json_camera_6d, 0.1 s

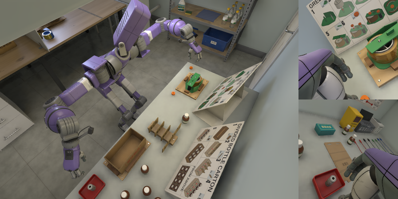R -305 303 730, 3 59 81, -3 81 -59, 40, tips 15 20 125, 23 74 125, 6 74 125, -10 40 66. L 342 -312 1237, 3 59 81, -79 -47 38, 37, tips 15 -20 124, 23 -73 125, 6 -73 125, -10 -40 66. Base. Camera 935, -3 -59 -81
{"right": {"position": [-0.305, 0.303, 0.730], "rotation": [0.999, 0.010, -0.043, -0.034, 0.807, -0.590], "gripper": 0.040, "thumb": [0.015, 0.020, 0.125], "index": [0.023, 0.074, 0.125], "middle": [0.006, 0.074, 0.125], "ring": [-0.010, 0.040, 0.066]}, "left": {"position": [0.342, -0.312, 1.237], "rotation": [-0.606, 0.654, -0.453, -0.795, -0.473, 0.381], "gripper": 0.037, "thumb": [0.015, -0.020, 0.124], "index": [0.023, -0.073, 0.125], "middle": [0.006, -0.073, 0.125], "ring": [-0.010, -0.040, 0.066]}, "base": [0.000, 0.000, 0.000]}

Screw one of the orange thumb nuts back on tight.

{"right": {"position": [-0.305, 0.304, 0.730], "rotation": [0.999, 0.011, -0.042, -0.034, 0.807, -0.590], "gripper": 0.040, "thumb": [0.015, 0.020, 0.125], "index": [0.023, 0.074, 0.125], "middle": [0.006, 0.073, 0.125], "ring": [-0.010, 0.040, 0.066]}, "left": {"position": [0.343, -0.318, 1.241], "rotation": [-0.605, 0.656, -0.452, -0.796, -0.474, 0.377], "gripper": 0.037, "thumb": [0.015, -0.020, 0.124], "index": [0.023, -0.073, 0.125], "middle": [0.006, -0.073, 0.125], "ring": [-0.010, -0.040, 0.065]}, "base": [0.000, 0.000, 0.000]}
